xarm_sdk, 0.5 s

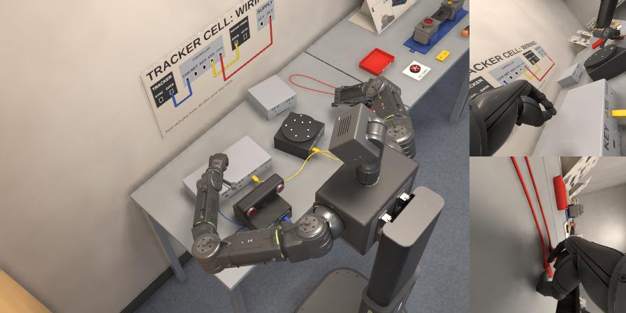R 407 -616 2, -55 -16 -82, 19 -98 7, 10, tips 14 23 90, 15 56 91, 5 37 63, -8 34 56, -18 33 50. L 589 83 177, 27 -38 -88, -50 73 -47, 0, tips 8 -40 102, 18 -38 103, 5 -37 57, -9 -35 50, -18 -34 46. Base. Camera -310 726 1663, 48 -37 -79, -71 -69 -11
right.set_servo_cartesian([406.7, -615.5, 1.9, 175.3, 34.4, 8.6])
right.set_gripper_position(109)
right.move_thumb(14.3, 23.3, 90.3)
right.move_index(14.7, 55.5, 91.1)
right.move_middle(5.1, 36.9, 62.6)
right.move_ring(-8.3, 33.6, 55.6)
right.move_little(-17.5, 33.1, 49.6)
left.set_servo_cartesian([588.6, 83.0, 177.2, -152.1, 0.1, -145.3])
left.set_gripper_position(0)
left.move_thumb(8.3, -40.3, 101.8)
left.move_index(17.8, -38.2, 103.4)
left.move_middle(5.4, -36.7, 57.0)
left.move_ring(-8.5, -34.9, 50.3)
left.move_little(-17.8, -33.8, 45.7)
base.move(0.0, 0.0, 0.0)

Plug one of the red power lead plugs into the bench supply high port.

right.set_servo_cartesian([405.4, -615.8, -1.2, 175.3, 34.3, 8.6])
right.set_gripper_position(42)
right.move_thumb(14.6, 28.0, 90.4)
right.move_index(14.7, 51.5, 91.1)
right.move_middle(5.1, 36.9, 63.0)
right.move_ring(-8.4, 33.6, 54.9)
right.move_little(-17.3, 33.1, 49.6)
left.set_servo_cartesian([588.4, 83.4, 177.3, -152.0, 0.1, -145.3])
left.move_thumb(9.7, -38.4, 103.0)
left.move_index(18.6, -39.5, 104.2)
left.move_middle(5.3, -36.7, 57.1)
left.move_ring(-8.6, -35.2, 50.0)
left.move_little(-17.9, -34.2, 45.2)
base.move(0.2, -0.1, 0.0)
